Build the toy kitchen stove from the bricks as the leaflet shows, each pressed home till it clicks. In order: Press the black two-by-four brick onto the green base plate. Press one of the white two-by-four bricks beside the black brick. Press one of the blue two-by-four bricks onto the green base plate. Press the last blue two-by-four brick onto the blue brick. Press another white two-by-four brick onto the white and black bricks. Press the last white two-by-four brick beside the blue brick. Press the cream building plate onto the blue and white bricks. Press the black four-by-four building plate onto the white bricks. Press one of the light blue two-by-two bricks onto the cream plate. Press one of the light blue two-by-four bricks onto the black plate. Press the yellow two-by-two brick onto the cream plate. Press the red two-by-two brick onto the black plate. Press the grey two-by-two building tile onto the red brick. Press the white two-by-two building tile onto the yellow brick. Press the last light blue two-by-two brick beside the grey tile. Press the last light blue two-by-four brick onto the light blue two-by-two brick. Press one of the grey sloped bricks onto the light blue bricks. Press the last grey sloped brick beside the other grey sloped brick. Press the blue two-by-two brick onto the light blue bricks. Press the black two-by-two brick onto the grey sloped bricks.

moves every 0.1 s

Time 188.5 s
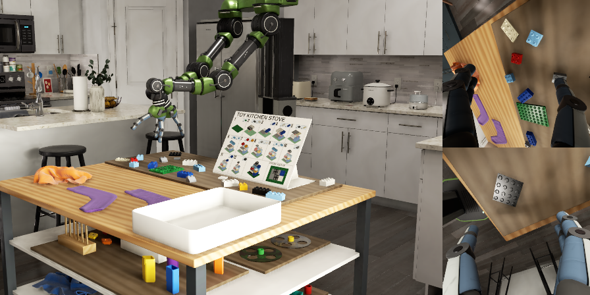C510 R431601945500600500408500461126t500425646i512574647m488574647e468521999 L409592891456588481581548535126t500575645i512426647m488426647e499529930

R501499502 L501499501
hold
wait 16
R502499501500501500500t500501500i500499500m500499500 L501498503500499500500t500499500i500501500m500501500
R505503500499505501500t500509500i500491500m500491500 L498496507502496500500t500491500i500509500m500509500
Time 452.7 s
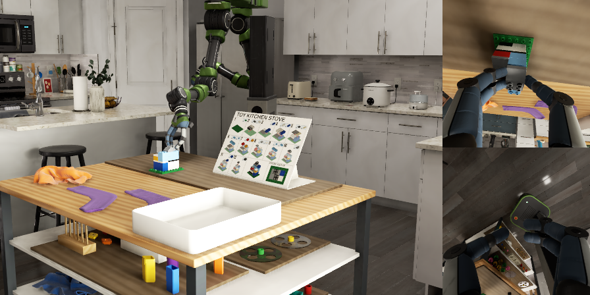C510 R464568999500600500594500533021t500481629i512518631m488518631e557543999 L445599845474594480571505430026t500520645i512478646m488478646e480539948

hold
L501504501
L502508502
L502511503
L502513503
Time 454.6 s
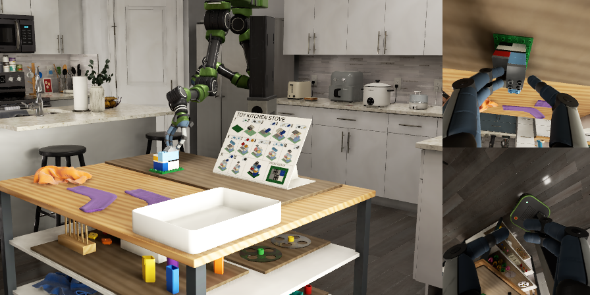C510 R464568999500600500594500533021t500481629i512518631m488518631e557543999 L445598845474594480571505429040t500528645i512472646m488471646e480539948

L502474501501499500500t500504500i500498500m500498500
L509471506503492500500t500503500
L518472511505484499500i500498500
L527482517507475499500
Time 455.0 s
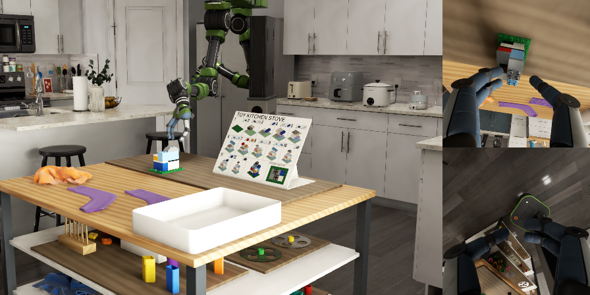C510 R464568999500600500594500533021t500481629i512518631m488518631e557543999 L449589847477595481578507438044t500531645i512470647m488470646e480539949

L532493520508470498500
L535506522508467498500
L536515521507466497500
L536523520505465497500
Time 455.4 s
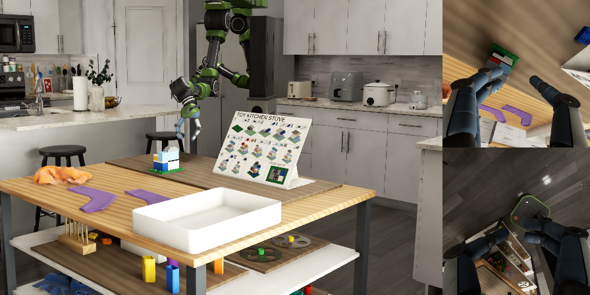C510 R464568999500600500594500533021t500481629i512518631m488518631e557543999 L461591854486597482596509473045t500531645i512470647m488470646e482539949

L535527518504465496500
L535529517502465497500
L534528516501466497500
L534527515499465497500
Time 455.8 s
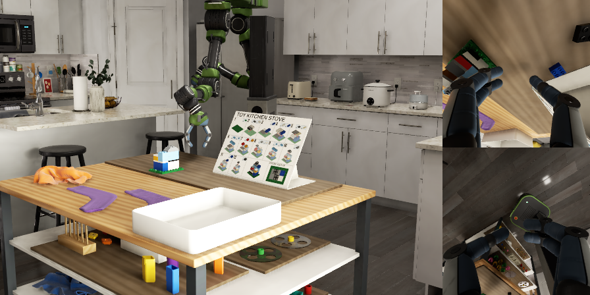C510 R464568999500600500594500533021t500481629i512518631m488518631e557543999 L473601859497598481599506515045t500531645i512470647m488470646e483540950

L534526514498465497500
L535525512496465497500
L536522508496466498500
L539516498499466500500
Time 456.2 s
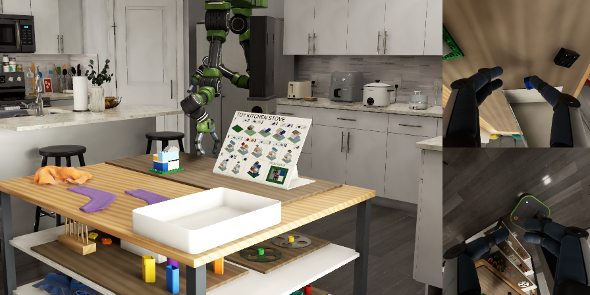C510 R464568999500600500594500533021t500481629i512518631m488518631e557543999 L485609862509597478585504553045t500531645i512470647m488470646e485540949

L542510489502466502500
L540503482504470503500
L535499480505476503500
L525496484505484503500
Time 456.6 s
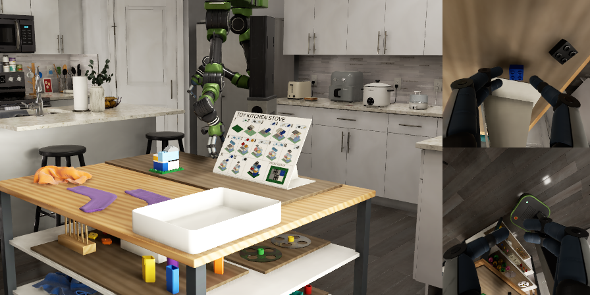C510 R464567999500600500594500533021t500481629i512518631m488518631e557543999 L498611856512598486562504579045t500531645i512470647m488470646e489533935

L516496490504490502500
L508497496
hold
hold
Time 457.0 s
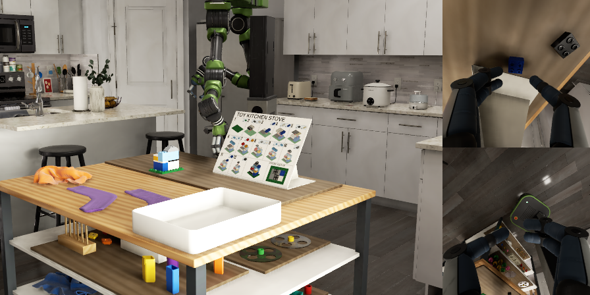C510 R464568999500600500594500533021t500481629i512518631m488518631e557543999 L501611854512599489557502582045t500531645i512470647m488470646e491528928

hold
hold
hold
hold
L501509499
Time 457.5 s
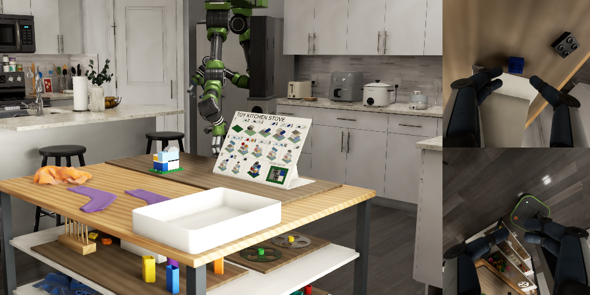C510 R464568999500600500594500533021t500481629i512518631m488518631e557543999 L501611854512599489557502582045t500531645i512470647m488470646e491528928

L501519498
L501525498
L501524499
L500519501
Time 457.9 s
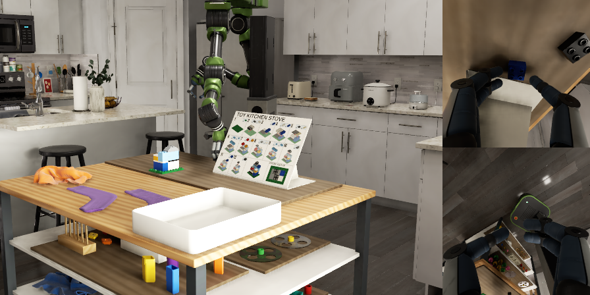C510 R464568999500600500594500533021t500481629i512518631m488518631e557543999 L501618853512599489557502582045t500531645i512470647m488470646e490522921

L500513501t500496500i500504500m500504500
L500507502t500495500i500505500
Lt500495500m500504500
Lt500495500i500505500m500504500
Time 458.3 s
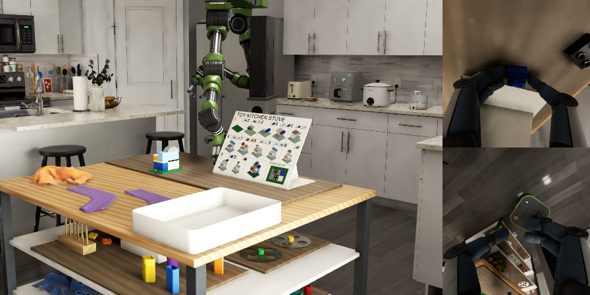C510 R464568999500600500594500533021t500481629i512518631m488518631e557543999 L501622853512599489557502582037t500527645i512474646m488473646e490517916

Lt500495500i500505500m500504500
L500500501t500495500i500505500m500504500
Lt500495500i500505500m500504500
Lt500501500i500499500m500504500
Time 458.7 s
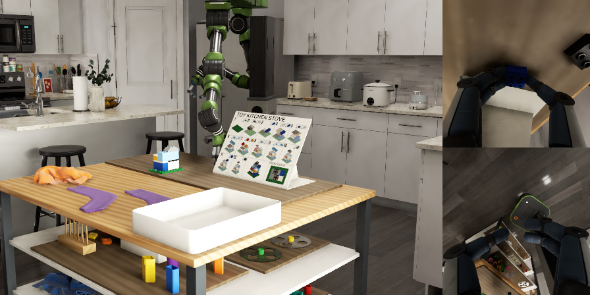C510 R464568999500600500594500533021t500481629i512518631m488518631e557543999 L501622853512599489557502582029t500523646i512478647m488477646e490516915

Lt500495498i500503499m500502499
Lt500486495i500510497m500508498
Lt500477491i500517494m500514495
Lt500476490i500519493m500517494
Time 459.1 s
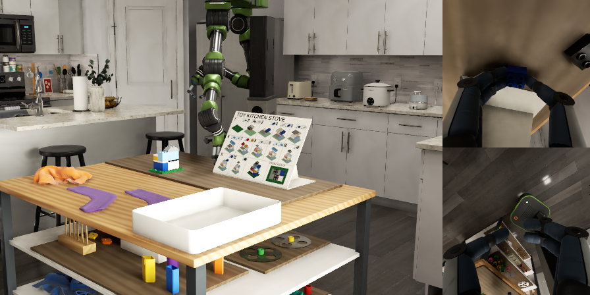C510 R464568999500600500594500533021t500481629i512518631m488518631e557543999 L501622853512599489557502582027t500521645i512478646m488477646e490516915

L501498501
L501494501t500479491m500518494
L501488501
L500479502
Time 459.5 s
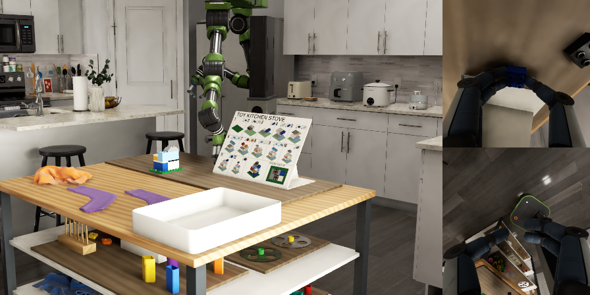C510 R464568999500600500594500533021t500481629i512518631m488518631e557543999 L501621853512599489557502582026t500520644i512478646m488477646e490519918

L498472504499501500500
L484475513496507498500
L468483524494514495500
L452492534491520492500
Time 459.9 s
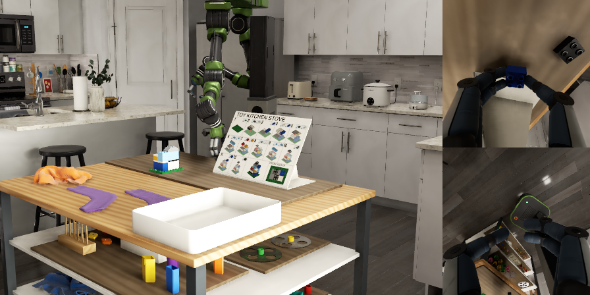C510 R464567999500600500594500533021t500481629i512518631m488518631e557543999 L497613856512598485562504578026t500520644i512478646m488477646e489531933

L442497539490525490500
L437499541490527489500
L436499540492529488500
L437497536494530488500
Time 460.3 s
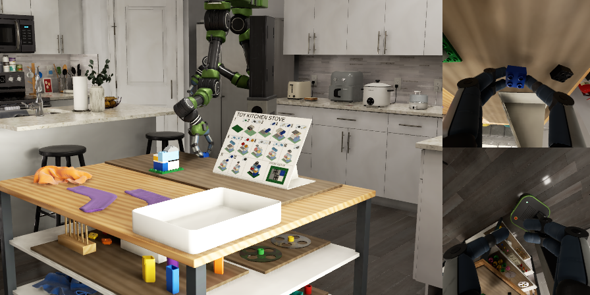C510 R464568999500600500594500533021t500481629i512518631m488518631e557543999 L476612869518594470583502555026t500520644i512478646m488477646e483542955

L441492529497532488500
L452482512503532493500
L466470492510530498500
L484460470517527504500
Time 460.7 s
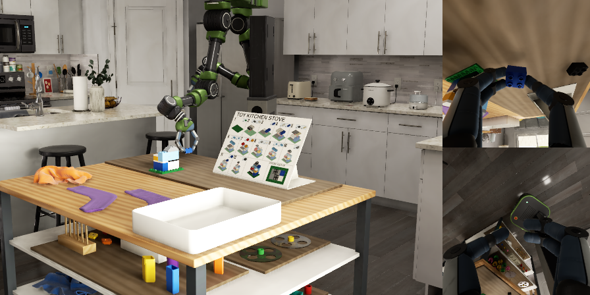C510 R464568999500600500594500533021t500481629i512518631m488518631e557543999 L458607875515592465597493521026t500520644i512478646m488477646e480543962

L496454455520525507500
L495453451518527507500
L487456454513530505500
L474464459507533502500
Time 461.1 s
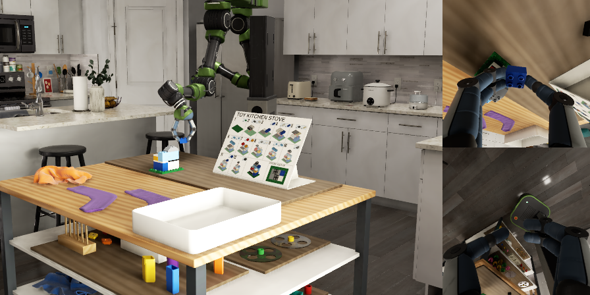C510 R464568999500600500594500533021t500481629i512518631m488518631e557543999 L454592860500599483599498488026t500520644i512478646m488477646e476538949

L465474461502535501500
L461487457500535501500
L461499452500534502500
L467509453500529503500
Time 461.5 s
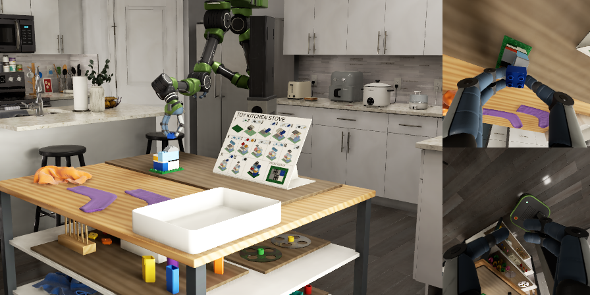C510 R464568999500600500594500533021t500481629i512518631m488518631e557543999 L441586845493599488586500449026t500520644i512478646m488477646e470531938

L474515461500524503500
L483514474500516502500
L490510485499510502500
hold
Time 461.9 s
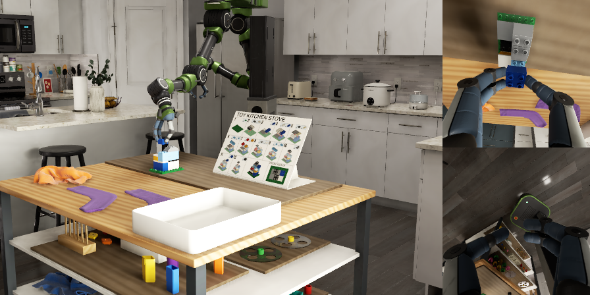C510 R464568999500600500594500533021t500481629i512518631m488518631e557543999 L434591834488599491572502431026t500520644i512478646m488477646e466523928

hold
hold
L501500501500500500500
hold
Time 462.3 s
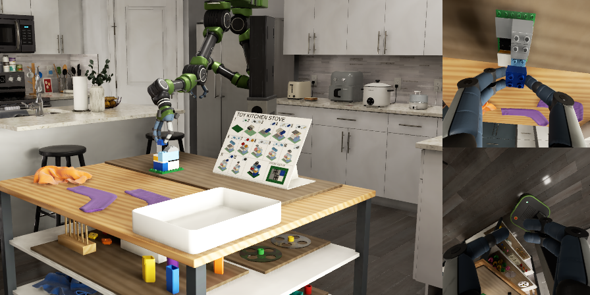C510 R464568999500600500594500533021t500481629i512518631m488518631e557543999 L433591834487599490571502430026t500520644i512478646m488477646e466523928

hold
L501503499501499500500
L502507498502498501500
L503511499
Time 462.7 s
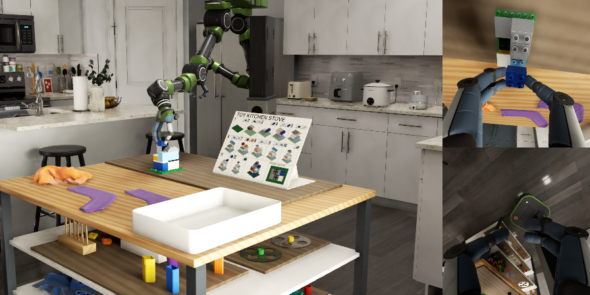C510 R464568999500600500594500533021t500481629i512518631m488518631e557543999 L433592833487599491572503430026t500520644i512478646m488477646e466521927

L503514501t500480492
L503514502
L502511502
L502508501
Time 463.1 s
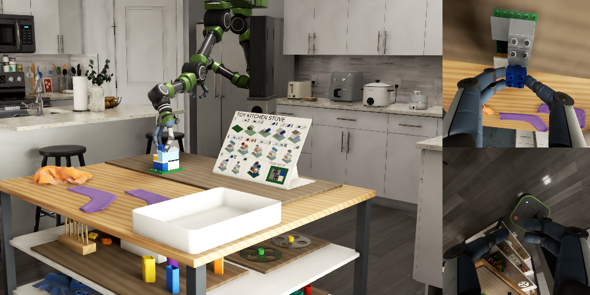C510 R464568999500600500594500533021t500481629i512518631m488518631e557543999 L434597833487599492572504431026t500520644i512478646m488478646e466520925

L501506501
L501505501
L502506502
L502508503
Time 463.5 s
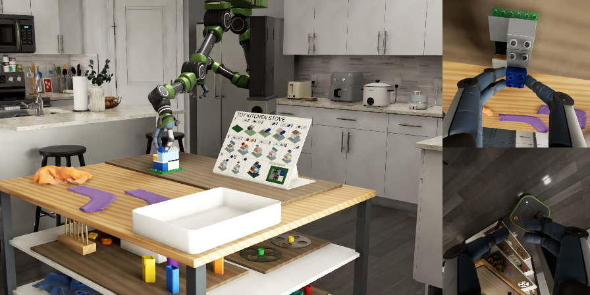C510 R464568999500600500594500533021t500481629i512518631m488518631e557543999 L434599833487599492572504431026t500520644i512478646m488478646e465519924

L502510503
L502511503
L502510503
hold
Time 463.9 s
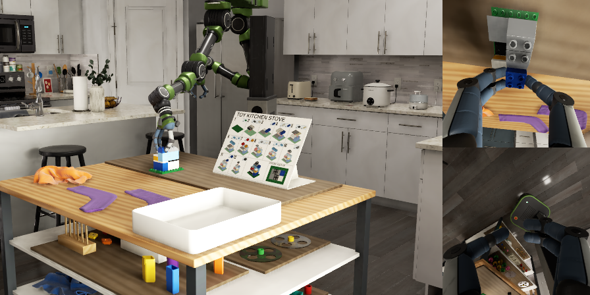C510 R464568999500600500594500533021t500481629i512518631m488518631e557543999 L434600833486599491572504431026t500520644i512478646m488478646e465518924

hold
hold
L502506503t500485495i500515496m500514496
L501502502t500495499i500505499m500505499
L501501501t500501500i500499500m500499500
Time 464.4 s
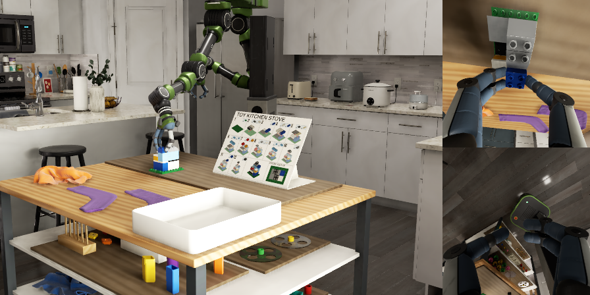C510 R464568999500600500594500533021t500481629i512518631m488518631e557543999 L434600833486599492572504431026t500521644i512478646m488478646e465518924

L501500501t500502500i500498500m500498500
L501499501t500503500i500497500m500497500
L501496501t500504500i500496500m500496500
L501491501
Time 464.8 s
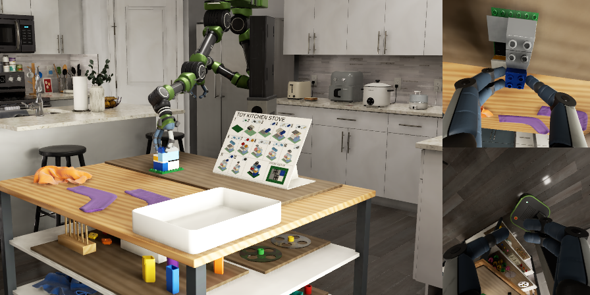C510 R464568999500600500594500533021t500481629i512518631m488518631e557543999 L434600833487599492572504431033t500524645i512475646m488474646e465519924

L501486502t500504500m500498500
L501479502
L503474503500499500500t500505500i500497500m500498500
L513471509501495500500m500497500
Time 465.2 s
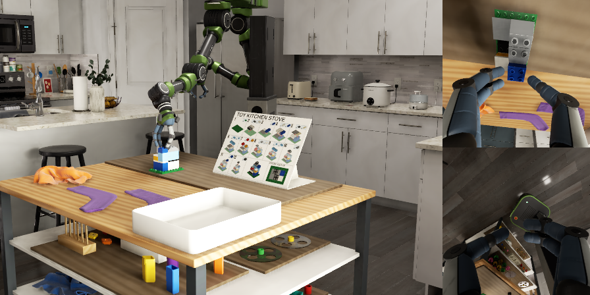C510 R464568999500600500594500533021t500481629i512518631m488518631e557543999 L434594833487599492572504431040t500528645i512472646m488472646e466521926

L526472518502489500500
L540479529504483500500
L549487536505479499500t500501500
L554498540505477499500
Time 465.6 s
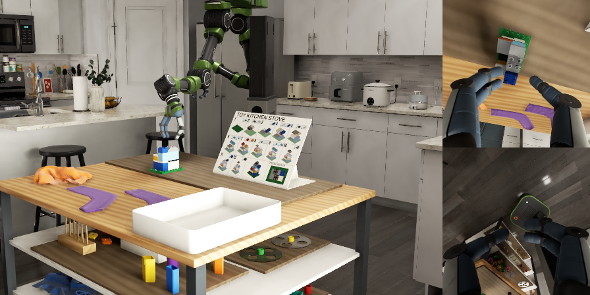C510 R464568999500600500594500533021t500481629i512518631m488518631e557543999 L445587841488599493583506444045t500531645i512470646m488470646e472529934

L555507541505476498500
L554516540504475498500
L553521539504475497500
L552524538504474496500
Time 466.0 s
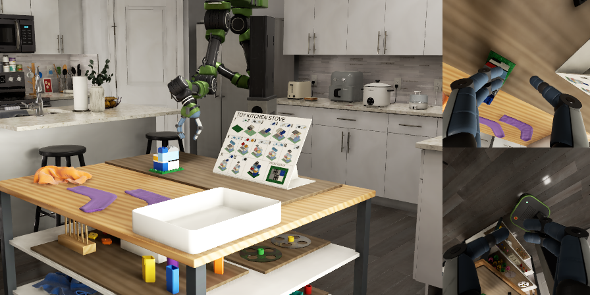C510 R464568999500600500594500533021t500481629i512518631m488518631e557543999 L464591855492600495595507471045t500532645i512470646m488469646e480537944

L552525538503474496500
L552526537503473496500
L552526537502473496500
L552526536502473497500
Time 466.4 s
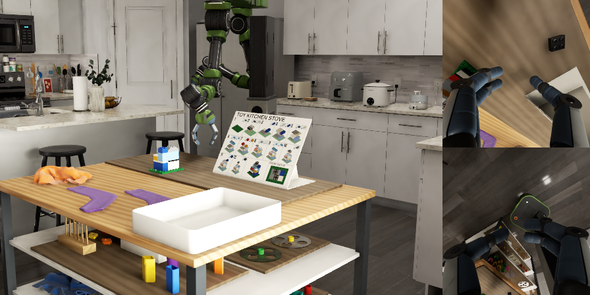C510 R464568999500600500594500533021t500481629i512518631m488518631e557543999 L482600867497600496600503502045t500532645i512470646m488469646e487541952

L552526534502475498500
L547524529502478500500
L539519523502482501500
L527513516502488501500
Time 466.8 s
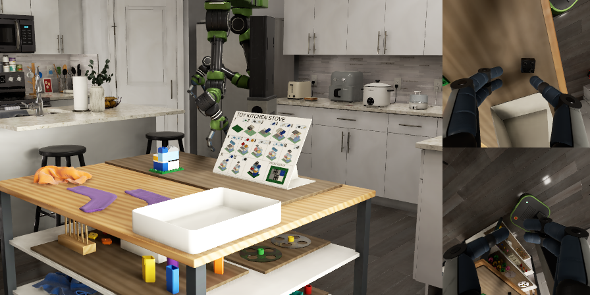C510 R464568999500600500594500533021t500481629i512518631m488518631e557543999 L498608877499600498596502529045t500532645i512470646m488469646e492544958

L517508510501493501500
hold
L504501502
hold
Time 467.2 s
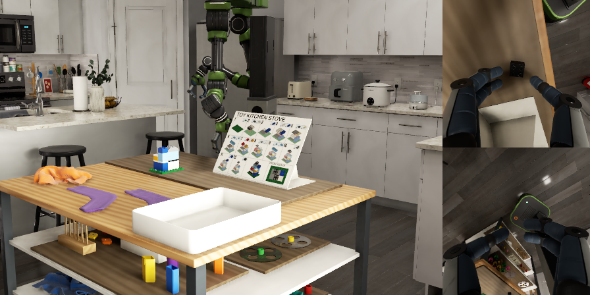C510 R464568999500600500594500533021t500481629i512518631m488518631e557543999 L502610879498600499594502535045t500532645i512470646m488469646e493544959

hold
hold
L500509500501500500500
L500519499
L500525499
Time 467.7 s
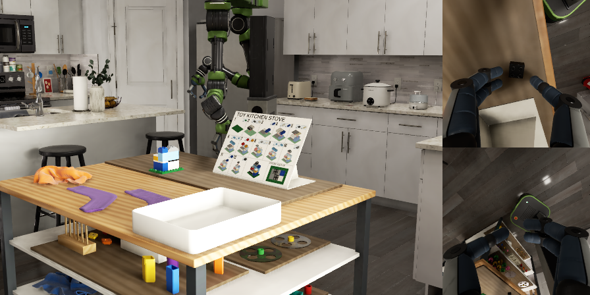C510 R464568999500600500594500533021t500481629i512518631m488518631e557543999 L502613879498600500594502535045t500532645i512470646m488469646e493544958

L500524500
L501519501
L501513501t500497500i500504500m500503500
L501507501t500496500i500505500m500504500
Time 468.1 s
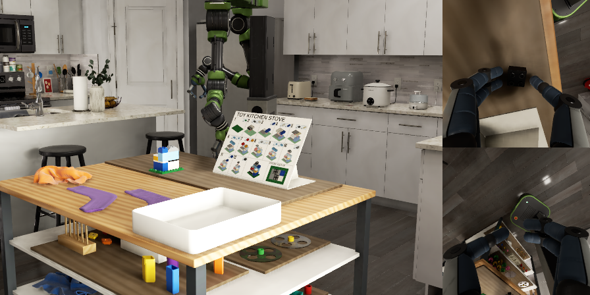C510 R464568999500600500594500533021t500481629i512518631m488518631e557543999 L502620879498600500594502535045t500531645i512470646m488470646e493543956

hold
L500501501t500496500i500505500m500504500
Li500504500m500504500
Lt500496501i500504501m500504501
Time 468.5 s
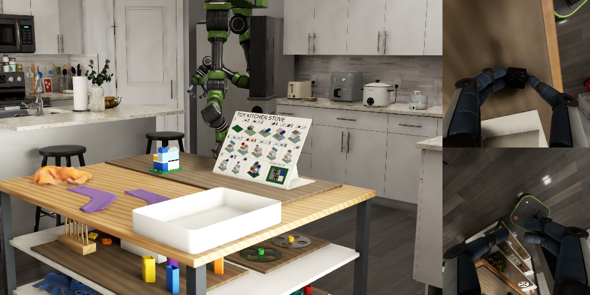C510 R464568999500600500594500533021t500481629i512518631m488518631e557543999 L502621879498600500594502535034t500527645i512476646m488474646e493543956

Lt500497501i500504501m500504501
Lt500496500i500505500m500504500
Lt500501500i500503500m500505500
Lt500501500i500501499m500506500
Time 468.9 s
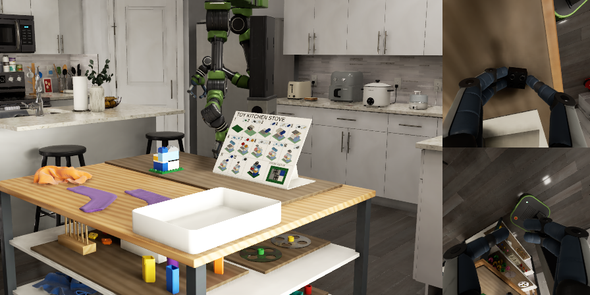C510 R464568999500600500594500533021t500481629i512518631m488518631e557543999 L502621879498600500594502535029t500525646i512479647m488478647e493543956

Lt500494498i500505498m500504499
Lt500484495i500512496m500509497
L501499501t500476491i500517494m500514494
L501495501t500476490i500519493m500517493
